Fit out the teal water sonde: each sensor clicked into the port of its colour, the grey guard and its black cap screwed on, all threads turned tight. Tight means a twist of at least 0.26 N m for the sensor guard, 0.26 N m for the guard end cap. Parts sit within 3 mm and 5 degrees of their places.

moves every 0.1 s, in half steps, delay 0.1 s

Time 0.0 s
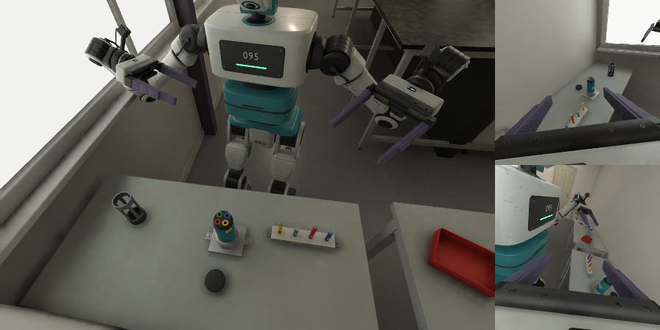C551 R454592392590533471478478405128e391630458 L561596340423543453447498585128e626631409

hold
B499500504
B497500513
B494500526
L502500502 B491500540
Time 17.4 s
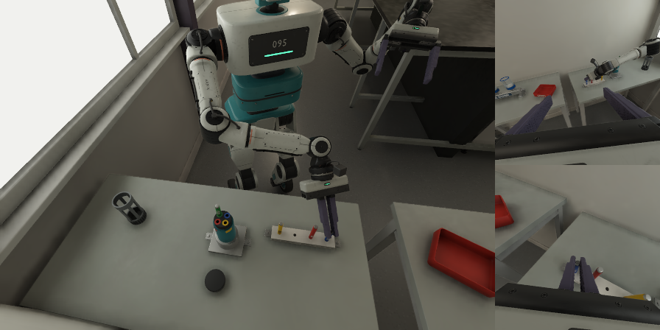C551 R559665311516568429402500478011e475606370 L618596409465543416407498537128e630631503

R500470500
R496442500
R492420499
R480406501500498500500
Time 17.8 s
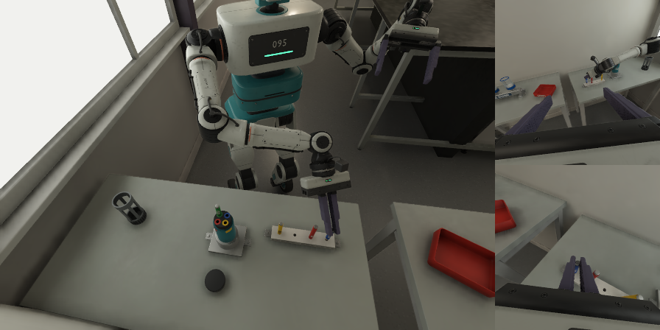C551 R559658311516568429402500478011e474603369 L618596409465543416407498537128e630631503

R464404504500494500500
R446412505500492500500
R430424503500492500500
R416440505500490500500
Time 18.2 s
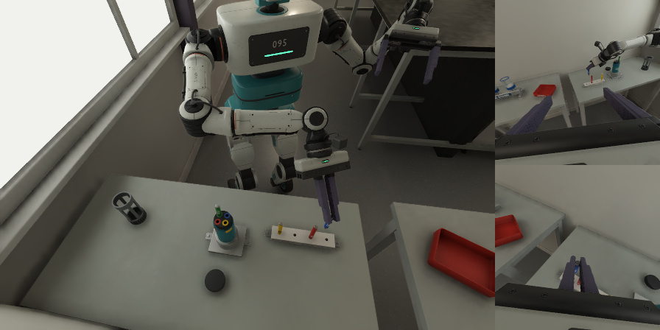C551 R551638312519568429403500475011e464593366 L618596409465543416407498538128e630631503

R405454506502488502500
R399466508502488502500e387476519
R399470508500488500500
R397474507500488500500
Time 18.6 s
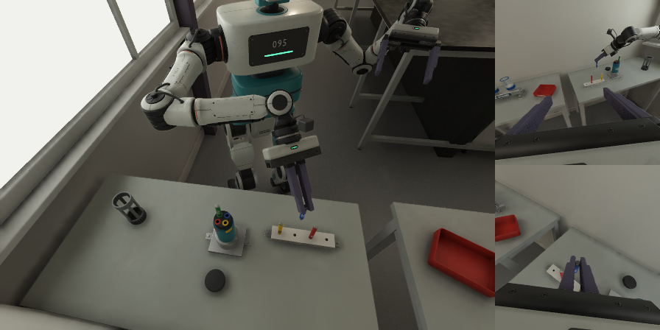C551 R532627313525568431406500466011e441588367 L618596409465542416407498538128e630631503

R397474507502486500500
R397474507502486500500
R397474507500486500500
R399480508500484500500
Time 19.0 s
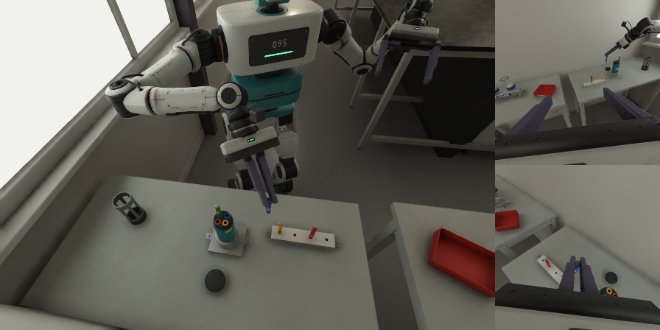C551 R509621315532568434410500457011e416585379 L618596409465542416407498538128e631631503

R403490508500482500500
R419506507500482500500
R442522504500484502500
R468528502500490502500
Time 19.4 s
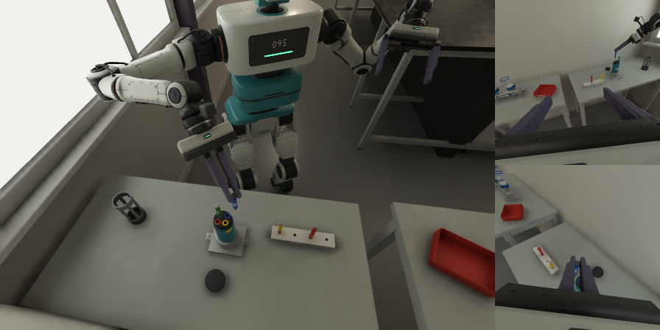C551 R489619317540568439416501446011e398584396 L618596409465542416407498538128e631631503

R488530501
R498518500
hold
hold
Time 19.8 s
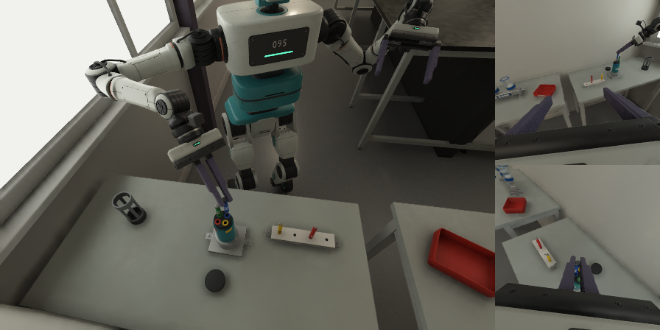C551 R484624317543568440419500442011e395585401 L618596409465543416407498537128e631631503

R500500500
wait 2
R498510498
R496518496
R496520496
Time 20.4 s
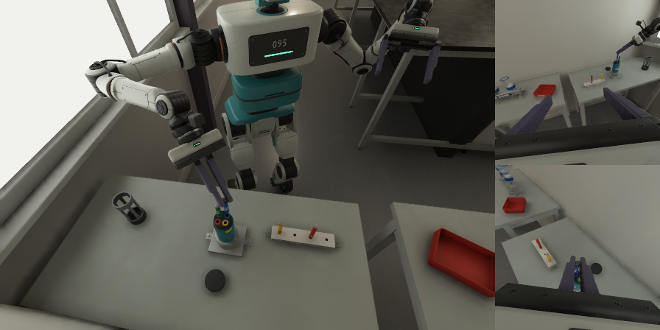C551 R484625317542568440419500442012e395585401 L618596409465543416407498537128e631631503

R498518500
R500522500
R500524500500500502500
R500522500502500502500
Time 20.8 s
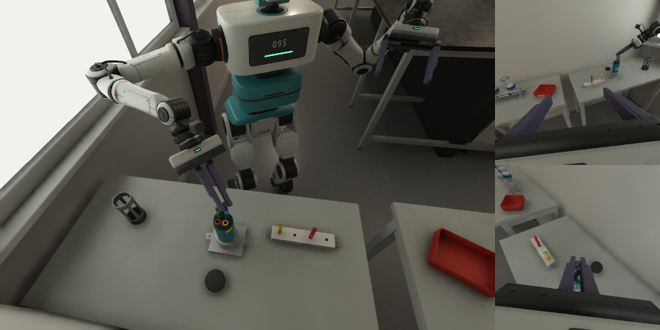C551 R484629317542568440419500442012e395586401 L618596409465543416407498537128e631631503

R500524502
R498526502
hold
hold
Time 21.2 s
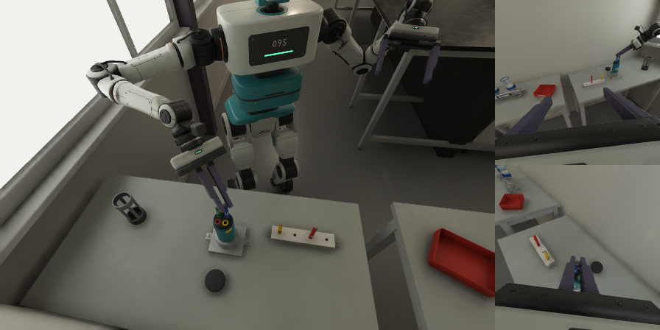C551 R484630317542567440419499442012e394586401 L618596409465542416407498537128e630631503

R500518500
R500510500504500502500
R500504500502500500500
R500498500
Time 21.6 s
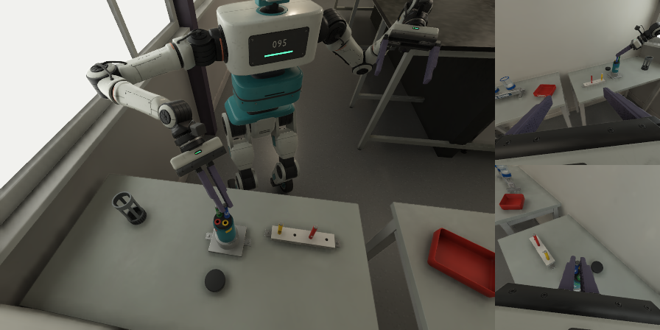C551 R484630317542568440419499442012e394586401 L618596409465543416407498537128e630631503

R500496500
hold
hold
R500496500500500500510
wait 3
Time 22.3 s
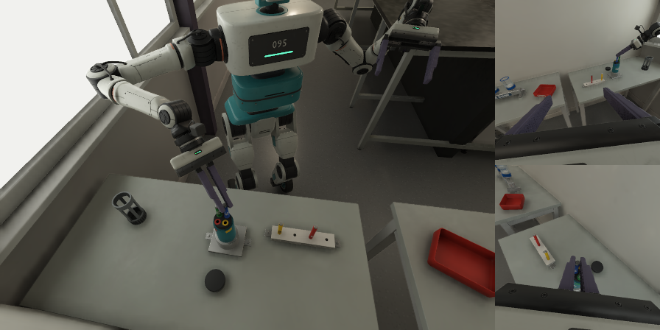C551 R484630317542568440419500442012e394586401 L618596409465543416407498537128e631631503

hold
hold
R498496502
R495484508
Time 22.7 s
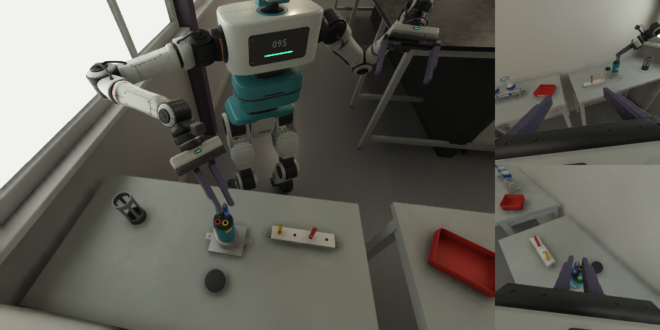C551 R484630317542568440419500442022e394586401 L618596409465543416407498537128e631631503

R497470514500502500500
R501460516500504500500e496486502
R521464515502508500503e509486483
R549480513502516500500
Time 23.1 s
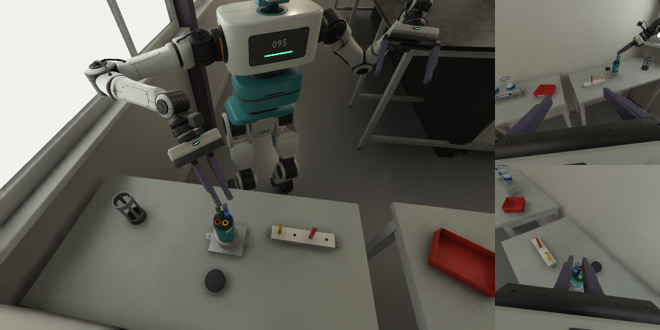C551 R484624319542568439418500443022e394584402 L618596409465543416407498537128e631631503

R571506511502522502504
R584528507500524500500
R588550508500526500500
R582564507502524500500
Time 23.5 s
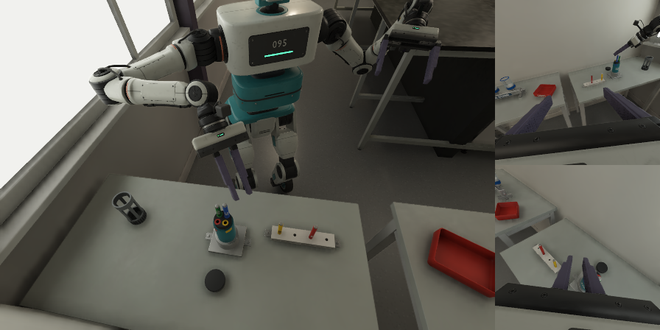C551 R497624321532569435410500455026e405585388 L618596409465543416407498537128e631631503

R576572507502522500500
R570576507500522500500e598538448
R560576504500518500500
R546572497500512500500
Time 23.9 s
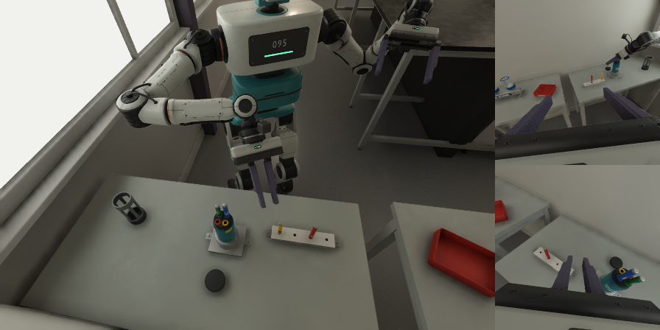C551 R514639323520569431404500472026e426594374 L618596409465543416407498537128e631631503

R526562494500508498500
R512546495
R504526496
hold
